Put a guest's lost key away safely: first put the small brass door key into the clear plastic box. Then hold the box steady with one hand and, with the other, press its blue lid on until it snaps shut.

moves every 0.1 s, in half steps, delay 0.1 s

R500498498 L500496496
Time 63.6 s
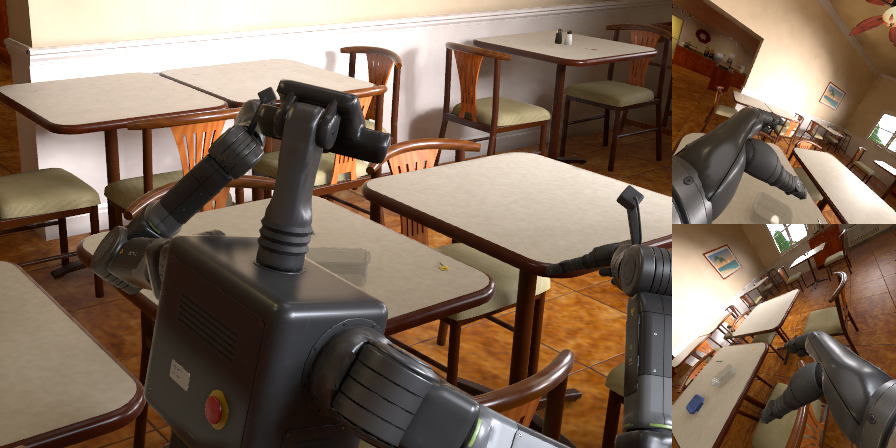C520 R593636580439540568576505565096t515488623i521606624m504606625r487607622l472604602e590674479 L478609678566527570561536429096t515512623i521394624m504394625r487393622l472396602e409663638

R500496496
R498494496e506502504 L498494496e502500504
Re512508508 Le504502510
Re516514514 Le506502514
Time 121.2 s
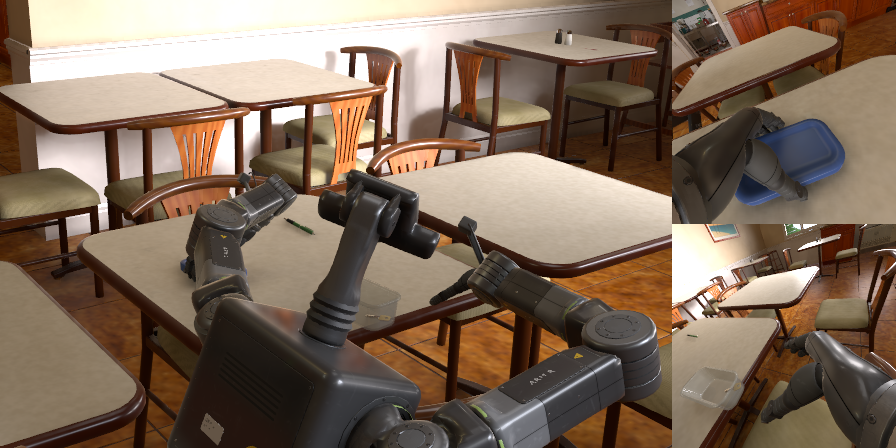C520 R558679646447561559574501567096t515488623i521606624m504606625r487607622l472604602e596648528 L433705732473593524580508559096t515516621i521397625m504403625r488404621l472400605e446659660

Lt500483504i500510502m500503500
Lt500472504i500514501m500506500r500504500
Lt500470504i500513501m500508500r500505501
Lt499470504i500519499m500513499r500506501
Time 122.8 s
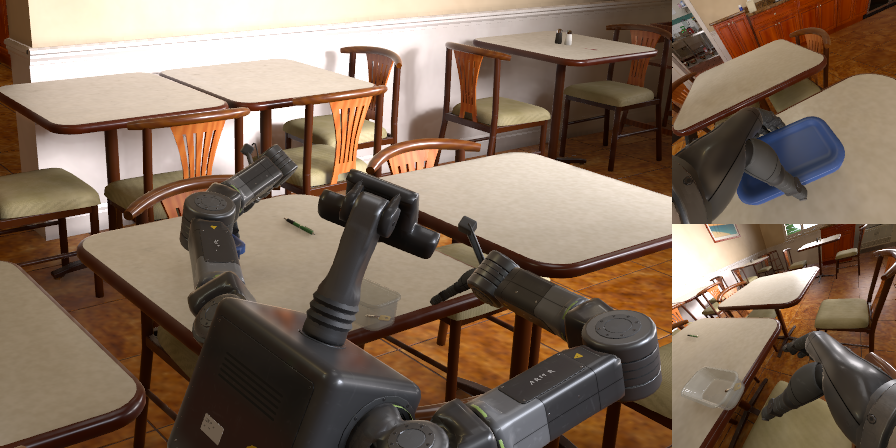C520 R558678646447561559574501567095t515491624i521599626m504603625r488604622l472602604e596648528 L434684734478593529589507545094t515513623i521404625m504404625r487404622l472402605e441650658

L515472526502538502500
L515486526502540500500
L519492523502540500500
L522492515502540500500
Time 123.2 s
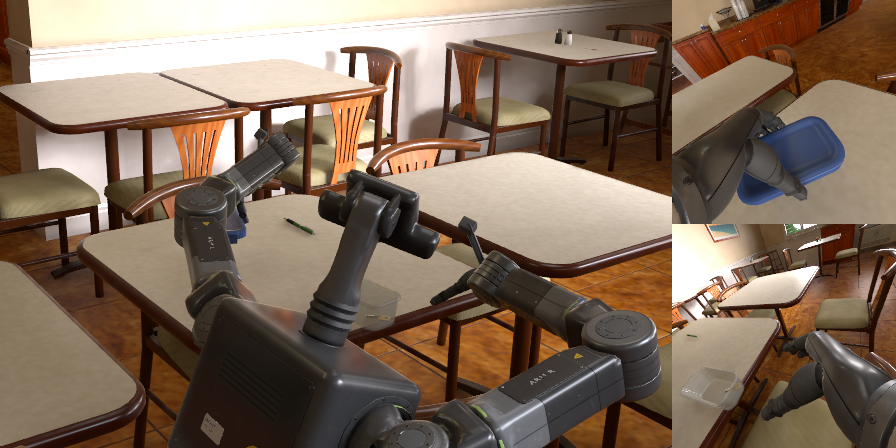C520 R558679646447561559574501567096t515491624i521600626m504603625r488604622l472602603e596648528 L438679740486593534598508518094t515513623i521404625m504404625r487404622l472402606e437649656

L526494507502540500500
L528494501502540500500
L530496493500540500500
L534494489500540500500
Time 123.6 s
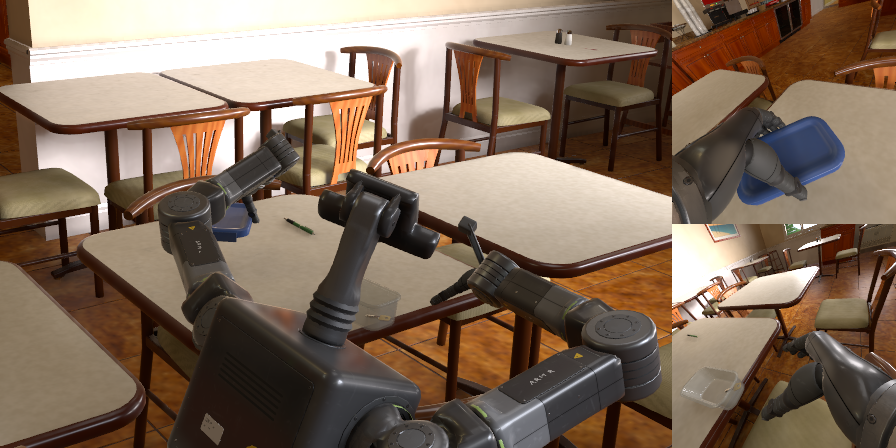C520 R558679646447561559574501567096t515491624i521600626m504603625r488604622l472602603e596648528 L444678742496593538599508490094t515513623i521404625m504404625r487404622l472402606e430653654

L536496483502540500500
L535496481502540498500
L535496477500540498500
L537494475500540500500t499469505i499518501r501506501
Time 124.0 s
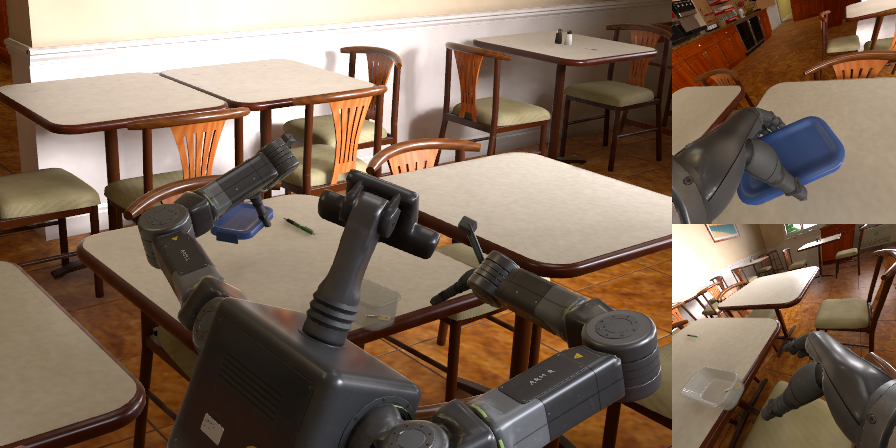C520 R558679646447561559574501567096t515491624i521600626m504603625r488604622l472602603e596648528 L452678739508592537592508463094t515513623i521404625m504404625r487404622l472402606e423659652

L541496471502540500500
L541496471502538500500
L541496469500540498500
L543494467500540498500i500518501r501504500
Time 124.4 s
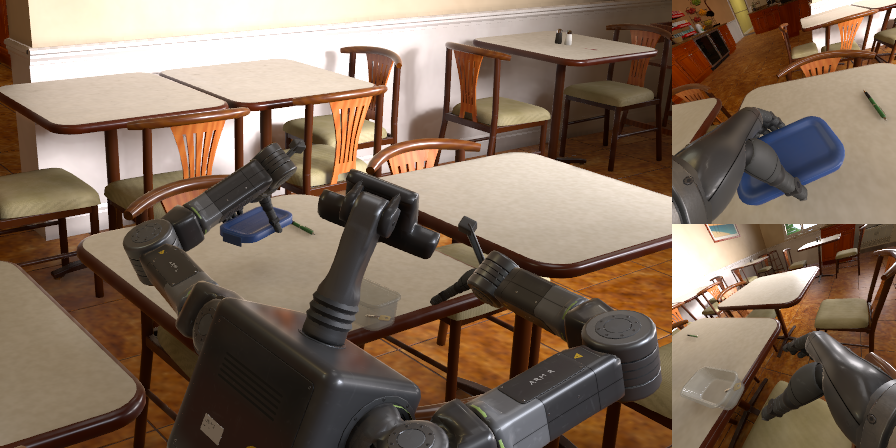C520 R558679646447561559574501567096t515491624i521600626m504603625r488604622l472602603e596648528 L460678734517592535578508439094t515513623i520404625m504404625r488404622l472402606e418666650

L541496467500540500500
L541496469500540500500
L541496469500540498500
L543494471500540498500
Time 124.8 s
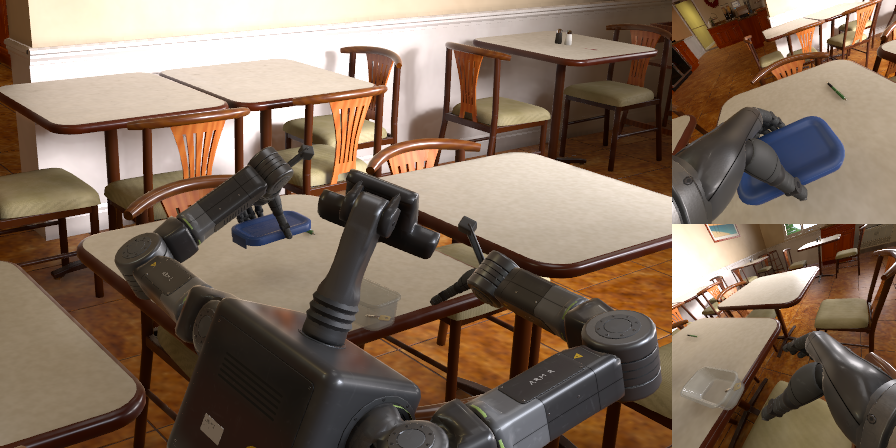C520 R558679646447561559574501567096t515491624i521600626m504603625r488604622l472602603e596648528 L469678727527592528558508419094t515513623i520404625m504404625r488404622l472402606e415672648

L541496471500540498500
L541496473502540500500
L541496473502540500500
L539494475500540498500t499470505r500505500l499501500
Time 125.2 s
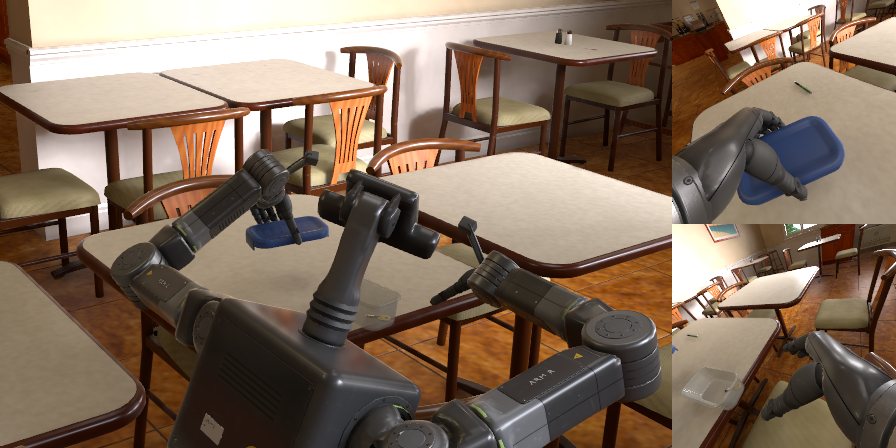C520 R558679646447561559574501567096t515491624i521600626m504603625r488604622l472602603e596648528 L478677721534592520533509406094t515513623i520404625m504404625r488404622l472402606e414675647

L539494475500540498500
L539496477500540498500
R494502500500498498500 L541496477500540498500t498470505m501512500r501505500l500501501
R484510508 L539496479500540498500
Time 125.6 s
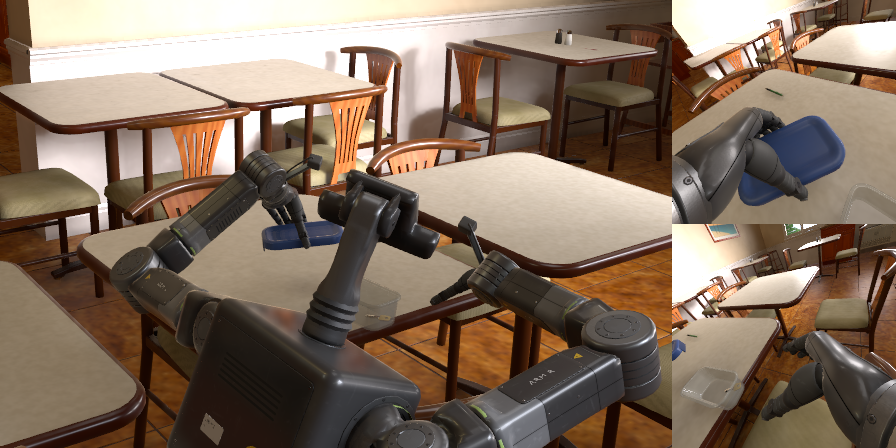C520 R558679646447561559574501567096t515491624i521600626m504603625r488604622l472602603e596648529 L487677716539592509505508400094t516514622i520404625m504405625r488405622l472404606e414676647

R465526521 L539494479500540500500
R443544536 L539496481500540500500l500498499
R429556544502498500500 L539496481500538498500
R423560548502498500500 L537496481500538498500
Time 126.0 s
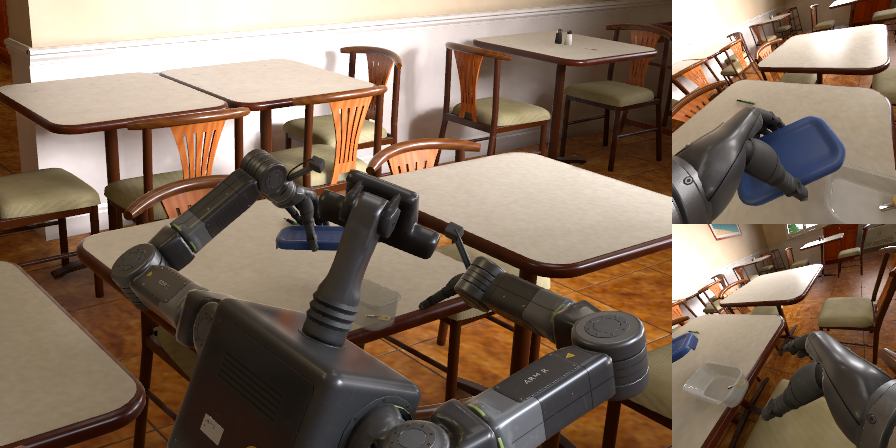C520 R550686652447562558574500568096t515491624i521600626m504603625r488604622l472602603e591654538 L495677712540592498476508403094t516514622i520405625m504405625r488405621l472402606e415673648

R427554548e452564567 L537494481500540498500
R433542548e448562562 L537494483500540498500
R443532546500500500500e448562554 L539494483500540498500
R451522543e447546546 L539494483502538498500
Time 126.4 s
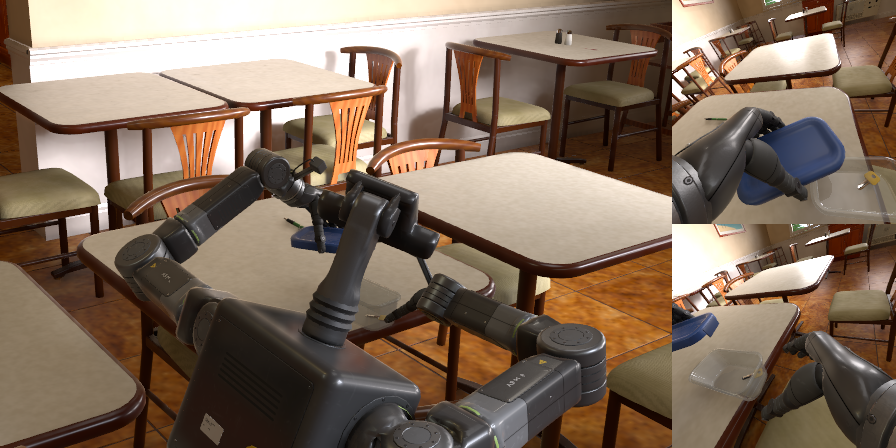C520 R535696663446562557573500568096t515491624i521600626m504603625r488604622l472602603e582666551 L503677708539591486450508414094t515514622i520405625m504405625r488405621l472401605e417667649

R457520539 L537496483502536500500t498471505i500518501
R463514533502500500500 L534496485500534500500
R471510525 L526496489500528498500e522472513
R482504517 L518494491500518498500e518486509
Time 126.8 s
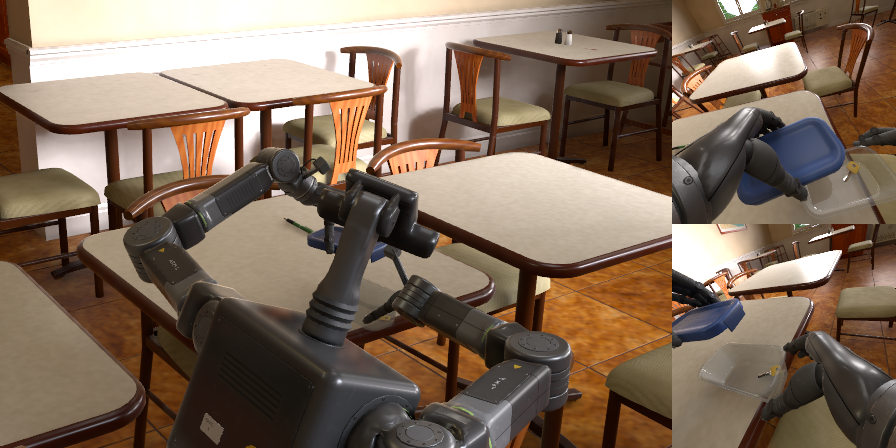C520 R527701671446562557573500569096t515491624i521600626m504603625r488604622l472602603e573670558 L510676705534591477430508429094t515514622i521405625m505405625r488405621l472401605e421660651

R490500508 L510496494500508500500
hold
hold
L498496496500500498500
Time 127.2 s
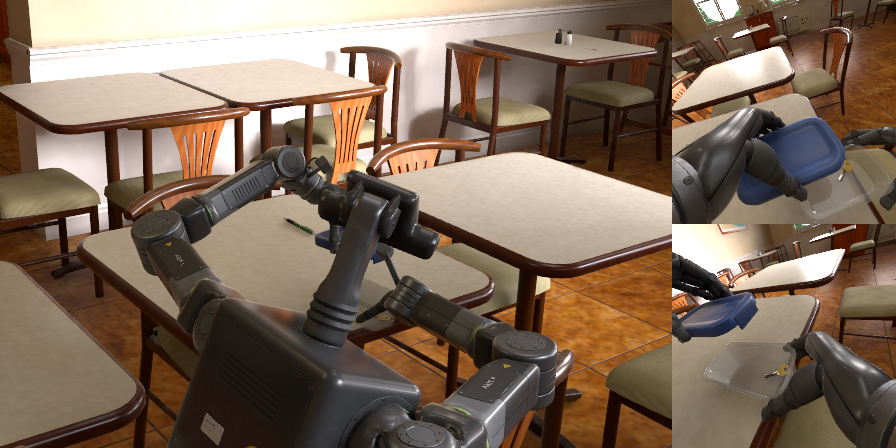C520 R525701673446562557573500569096t515491624i521600626m504603625r488604622l472602603e571671559 L512676704533591475426508433094t515514622i521405625m505405625r488405621l472401605e422659652

hold
Lt499472505m500512500
Rt500504500i500501499m500497500r500497500
Rt500509500i500496499m500492500r500492500l500496502
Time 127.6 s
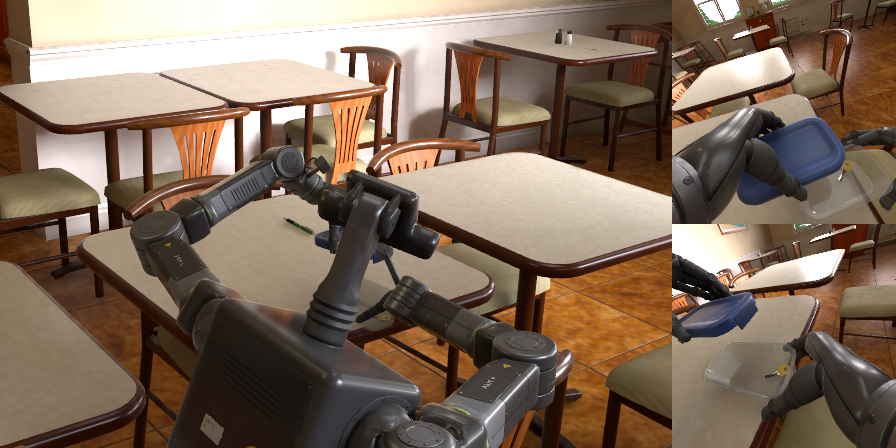C520 R525701673446562557573500569096t515491624i521600626m504603625r488604622l472602603e571671559 L512676704534591475426509433094t515514622i521405626m505405625r488405621l472401605e422660652

Rt500513500i500493499m500488500r500488500l500493503
Rt500512500i500493499m500488500r500488500
Rt500512500i500491499m500488500r500488500l500495502
Rt500503500i500499500m500501500r500496500l501493503
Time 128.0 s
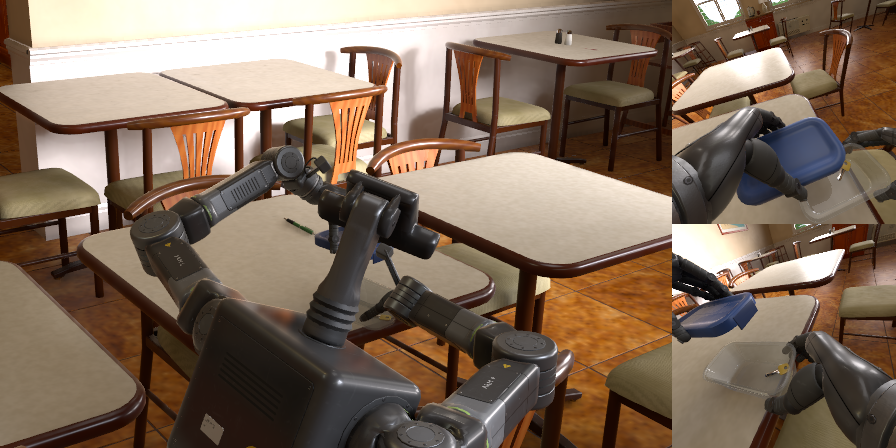C520 R525701673446562557573500569073t515504624i521593625m504590625r488590622l472596606e571671559 L512676704534591475426509433094t515514622i521405626m504405625r488405621l472401605e422660652

Rt500508501i500496501m500502500 Lt500472505m500511500r500505501
Rt501514500i500493501m500501500
Rt501515500i500491501m500498500
Ri500489501m500497500
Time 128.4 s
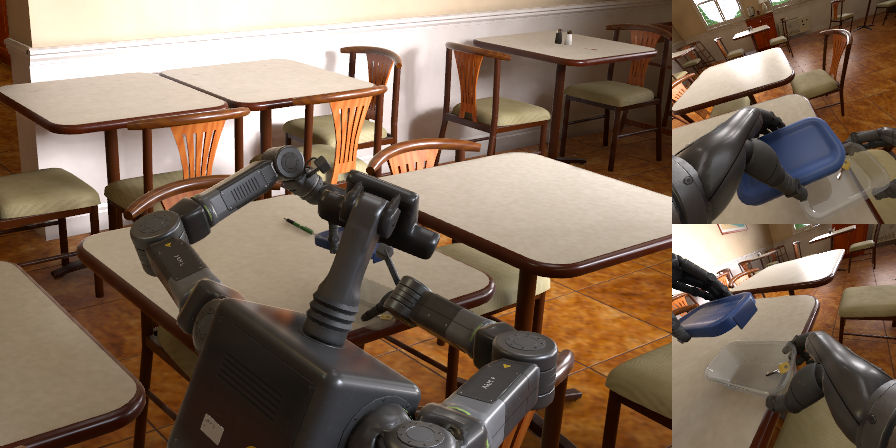C520 R525701673446562557573500569071t515506625i521594625m504590625r488587622l473589609e571671559 L512676704534591475426509433094t515514622i521405626m504405625r488405622l472401605e422660652

Rt501514500i500487501m500496500r500499500l500499500
hold
Rm500497500
hold
L502500490
L503502480502500502500
L509506462502498502500
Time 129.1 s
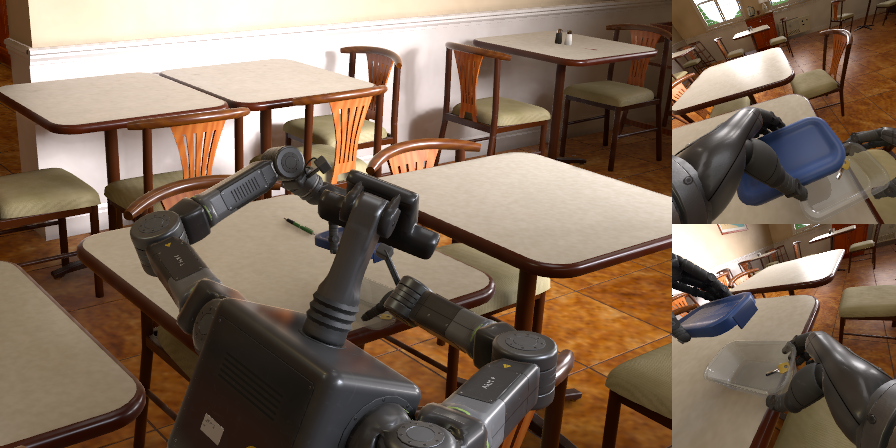C520 R525701673446562557573500569070t515506625i521593625m504588625r488587622l473588609e571671559 L513676703534591475426509433094t515514622i521405626m504405625r488405622l472401605e421660651

L514512440504496504500
L520520423504494504500
L520524421504494504500
L516528435502496504500
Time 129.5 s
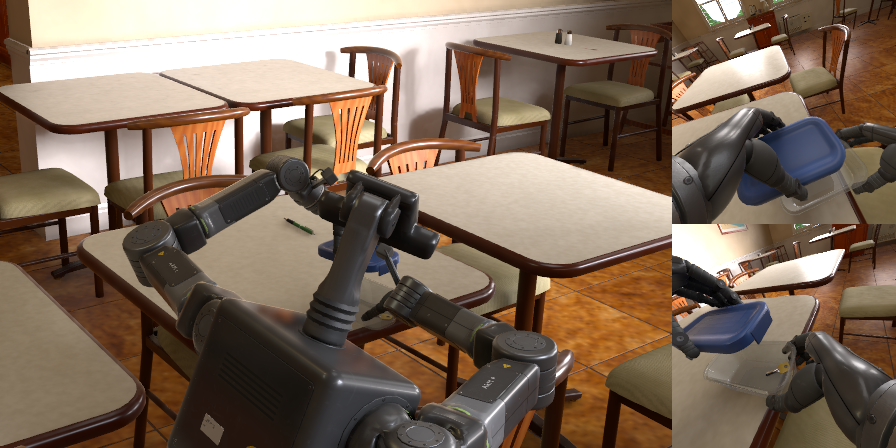C520 R525701673446562557573500569070t515506625i521593625m504588625r488587622l473588609e571671559 L515680692532592479428509431094t515514622i521405626m504405625r488405622l472401605e418667650

L511530458
L505528480
L500518492500500500500
L498508496
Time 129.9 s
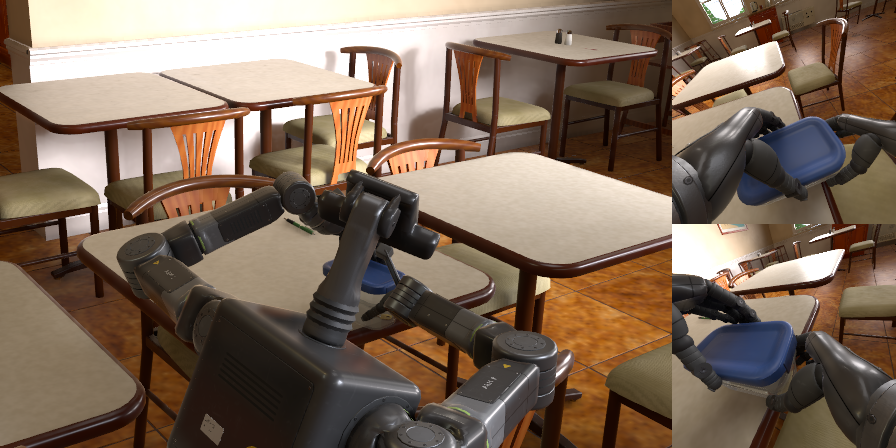C520 R525701673446562557573500569070t515506625i521593625m504588626r488587622l473588609e571671559 L517686685531593480429508430094t515514622i521405626m504405625r488405622l472401605e416670649

hold
Rt502515499i499488500
hold
hold
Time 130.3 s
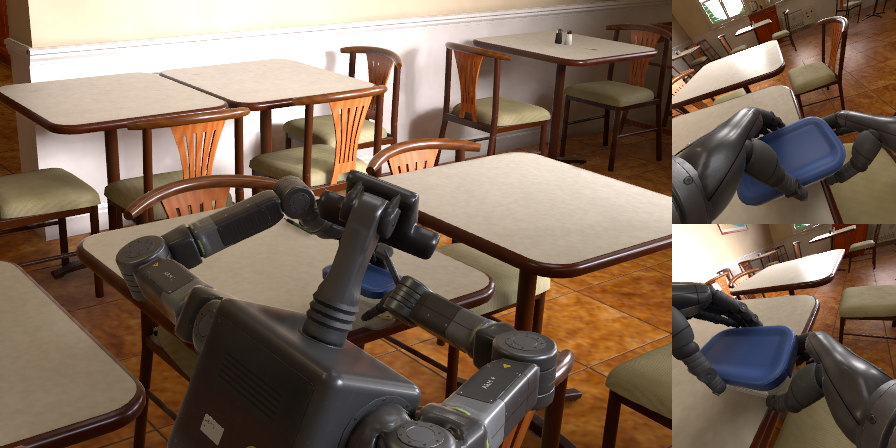C520 R525701673446562557573500569070t515506625i521593625m504588626r488587622l473588609e571671559 L517687684531593480429509430094t515514622i521405626m504405625r488405622l472401605e416671648

hold
hold
L500498498
hold
hold
L500496498
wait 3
L500502498500498502500
L500506498500498504500
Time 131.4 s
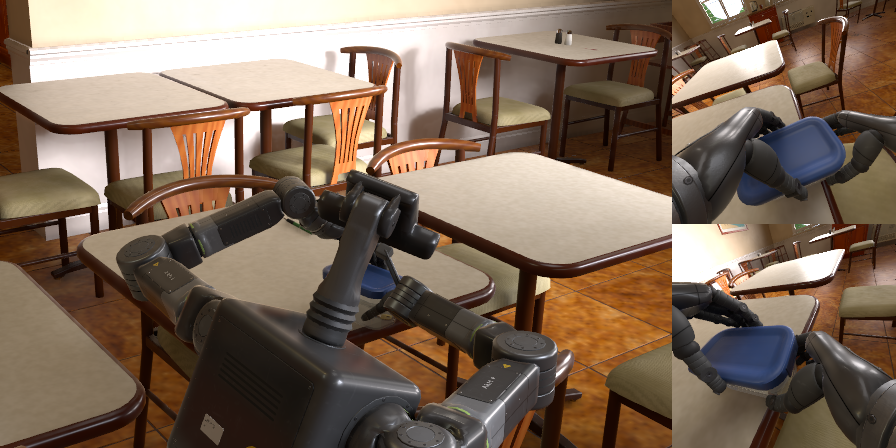C520 R525701673446562557573500569070t515506624i521593625m504588625r488587622l473588609e571671559 L517687685531593480429508430094t515514622i521405626m504405625r488405622l472401605e416670649

L500508498500500506500
L500508498
L500508498500500502500
L500510498
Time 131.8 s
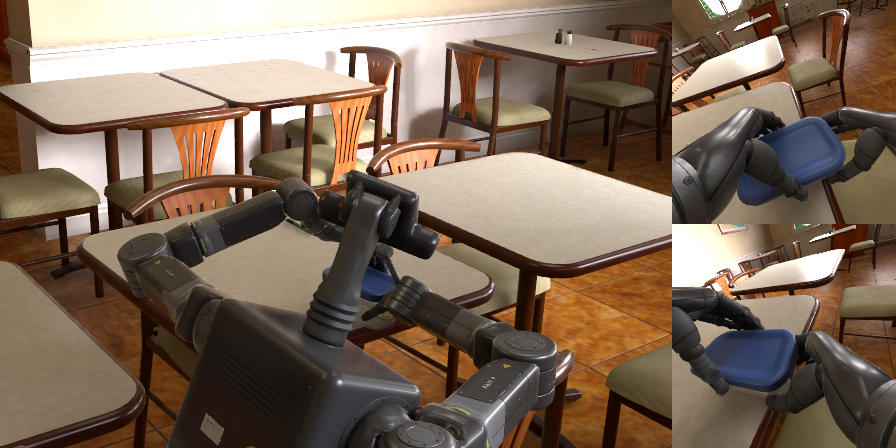C520 R525701673446562557573500569070t515506624i521593625m504588625r488587622l473588609e571671559 L517690685528594480429506430094t515514622i521405626m504405625r488405622l472401605e417670649

L500508498
L498508496
L498510496t500472505i499519501r500503500
L500496498
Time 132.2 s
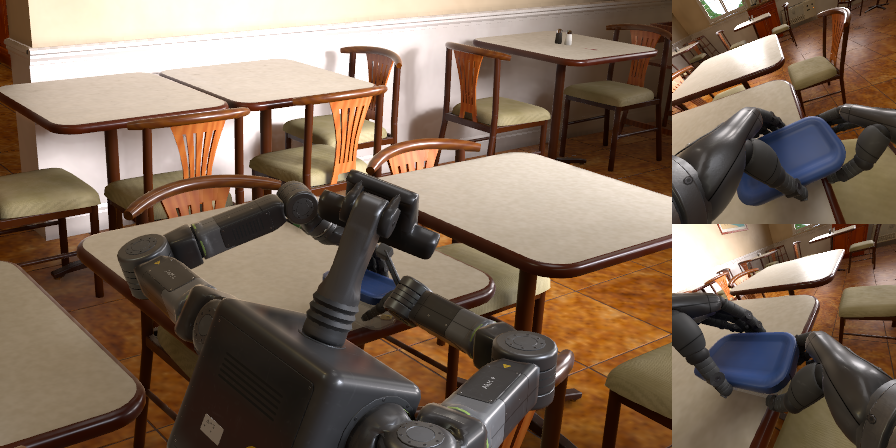C520 R525701673446562557573500569070t515506624i521594625m504588625r488587622l473588609e571671559 L517691685528594480429506430094t516514622i521405626m504405625r488405622l472401605e416670649

R500498498
hold
hold
hold
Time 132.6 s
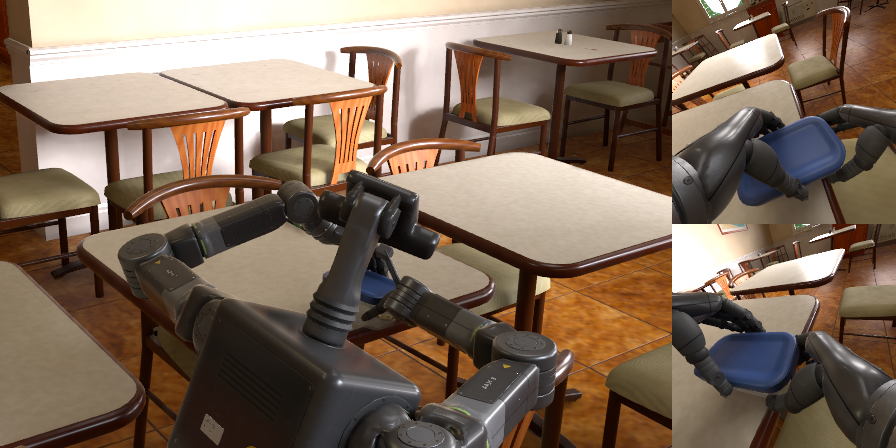C520 R525701673446562557573500569070t516506624i521593625m504588625r488587622l473588609e571671559 L517691685528594480429506430094t516514622i520405626m504405625r488405622l472401605e417670649

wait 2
L498500496t498472505i500519501r500504500
L498504496
L500506498
L500506498
hold
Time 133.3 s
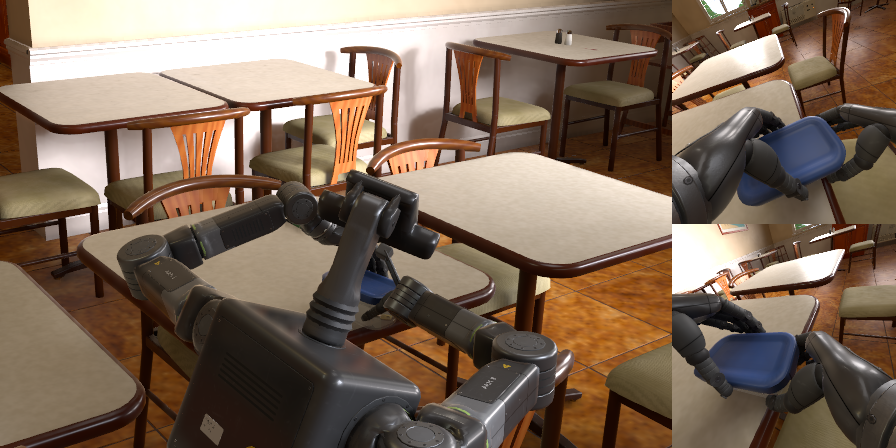C520 R525701673446562557573500569070t516506624i521593625m504588625r488587622l473588609e571671559 L517691685528594480429506430094t516514622i520405626m504405625r488405622l472401605e416670649

hold
L500506498
Lt497472505
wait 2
Rt500514500m501498500 L498506496
L498504496
L498504496t496472505i500519501r501504500
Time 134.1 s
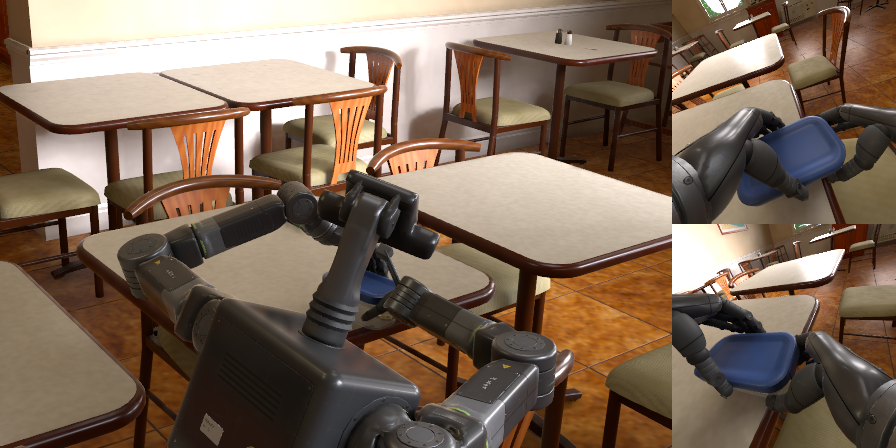C520 R525702673446562557573500569070t515506624i521593625m504588625r488587622l473588609e571671559 L517691685528594480429506430094t516514622i520405626m504405625r488405622l472401605e417670649

L498502494
hold
hold
L498498496
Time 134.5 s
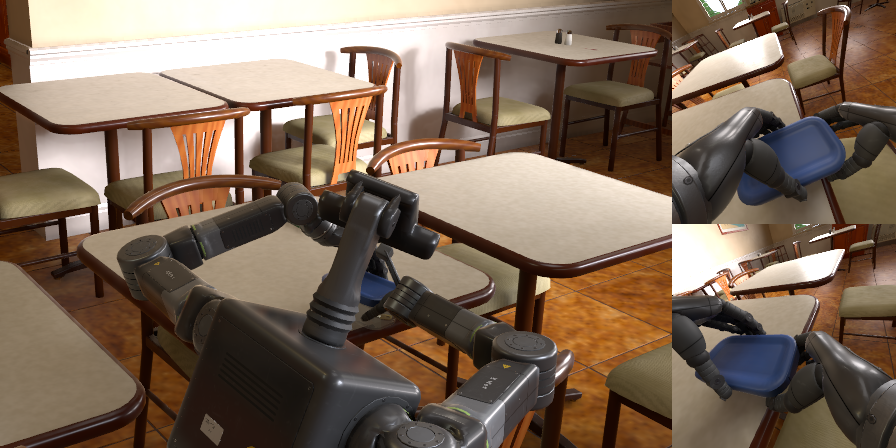C520 R525702673446562557573500569070t515506625i521593625m504588625r488587622l473588609e571671559 L517692685528594479429505430094t514514622i521405626m504405625r488405622l472401605e416671649

L498496496
L498500498
L498502498
L498502498
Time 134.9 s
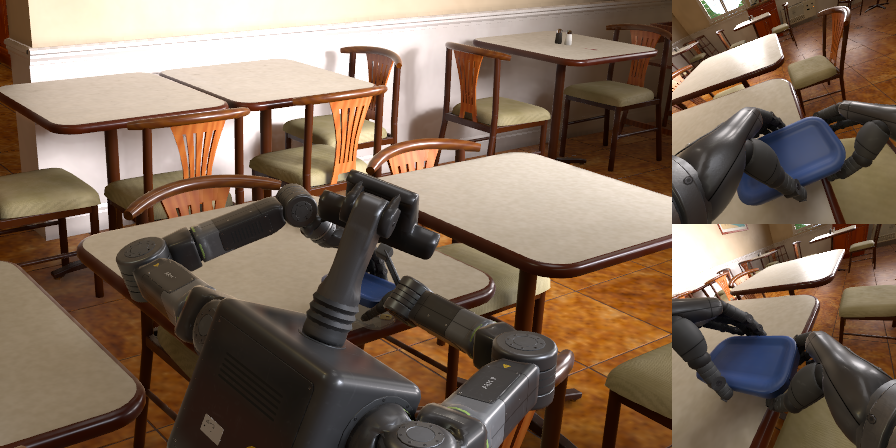C520 R525701673446562557573500569070t515506625i521593625m504588625r488587622l473588609e571671559 L517693684528594480429506430094t514514622i521405626m504405625r488405622l472401605e416671648

hold
Lt500472505i500518501r500505500
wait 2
Rt502515499i499488501 L500500498
L500506498
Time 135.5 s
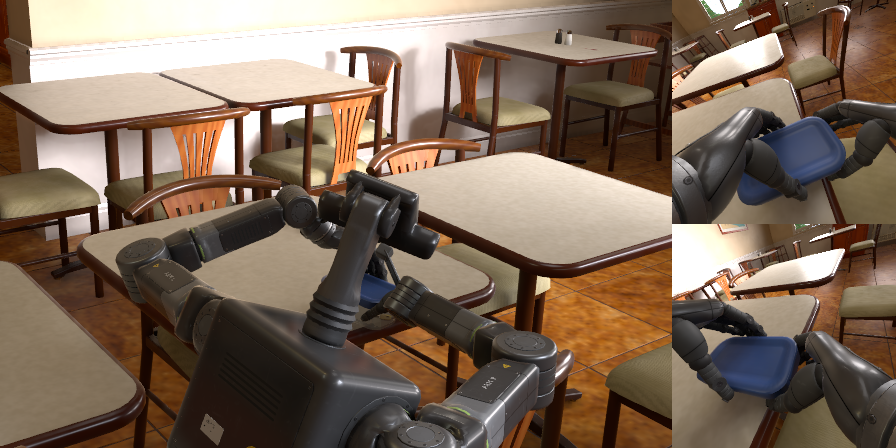C520 R525701673446562557573500569070t515506625i521593625m504588625r488587622l473588609e571671559 L517693685528594480429506430094t515514622i521405626m505405625r488405621l472401605e416672648

L500512496
L498516496
L498518496
L498520498
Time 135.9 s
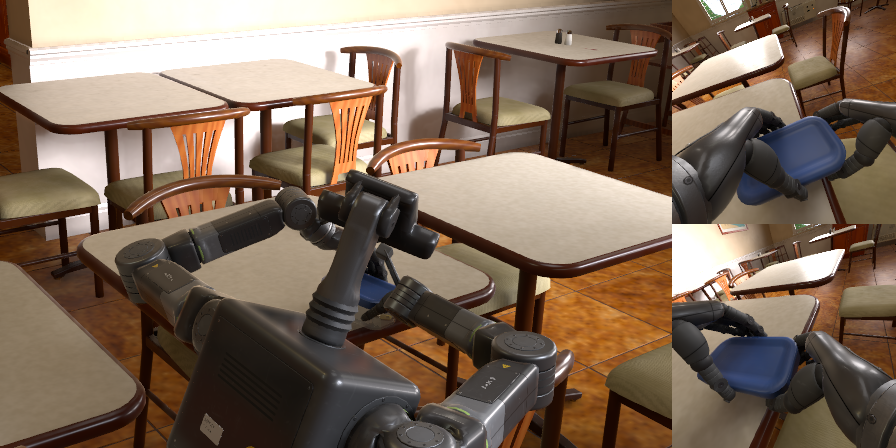C520 R525702673446562557573500569070t516506624i521593625m505588626r488587622l473588609e571671559 L517694685529594480429507430094t516514622i521405626m505405625r489405621l472401605e416672648

L498520498
L498522496
Lt499464505i499516500r499505501
L498522496
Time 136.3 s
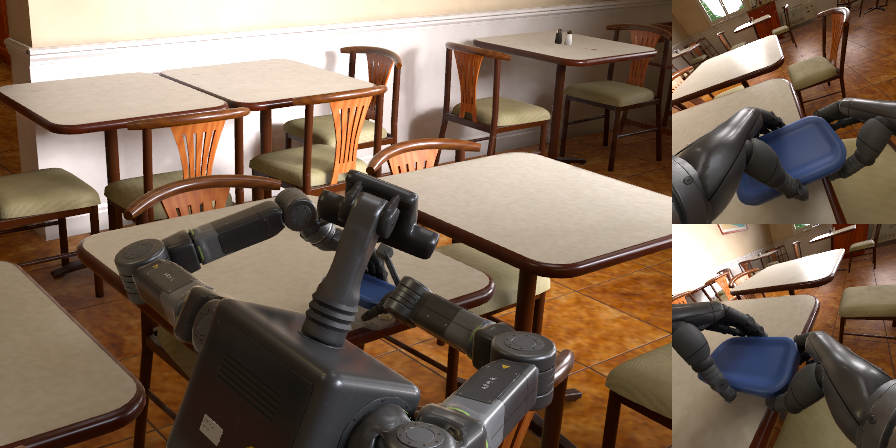C520 R525702673446562557573500569070t516506624i521593625m505588626r488587622l473588609e571671559 L517694685529594481429507430094t517514622i521405625m505405625r488405621l472401605e416672648

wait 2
Rt500507500i499494501m500499500 L500514498
Rt499500500i500499500m500499500 L500506498
Rt500499500i500501500m500501500r500501500l500501500
Rt500499500i500502500m500502500r500502500l500502500 Li499516501r500504500
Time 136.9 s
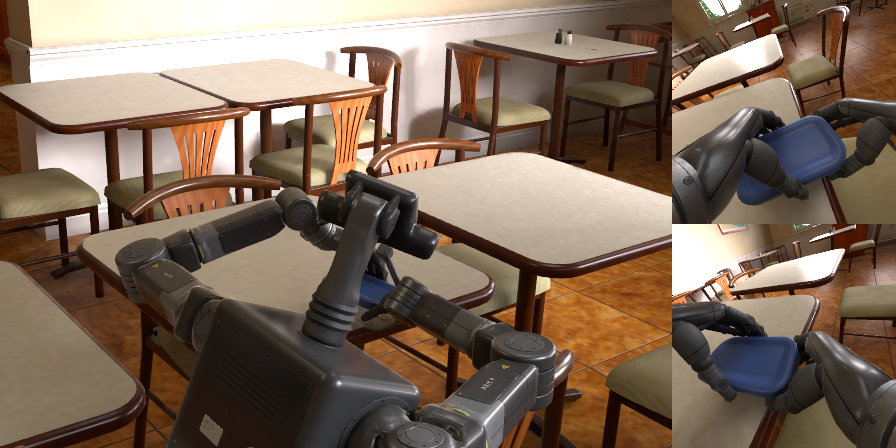C520 R525702673446562557573500569072t516505624i521594625m505588626r488587622l473588609e571671559 L517694685528594480429506430094t517514622i521405625m505405625r488405622l472401605e416672648

Rt500498500i500502500m500503500r500503500l500502500 L498506496
R502496496t500497500i500502500m500503500r500504500l500503499
R510492490t500490500i500505501m500509500r500511500l500509496
R521486481500498500500t500487499i500509499m500513500r500512500l500511495 L500504498
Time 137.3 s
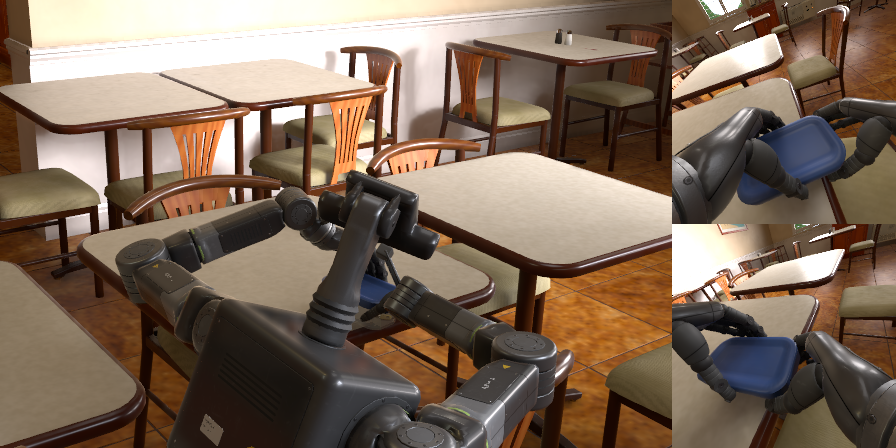C520 R526701673446562557573500569078t516502624i521597625m504592626r488591622l473591608e572671558 L517694685528594480429507430094t517513623i521405625m505405625r488404621l472401605e416672648

R543476467500496500500r500509500 L500494498500496502500
R561468452500496500500r500507500l499507497 L498478504500492502500
R570456448500496500500i500499500 L491464522500484500500
R568444448500496500500 L481456543500474498500
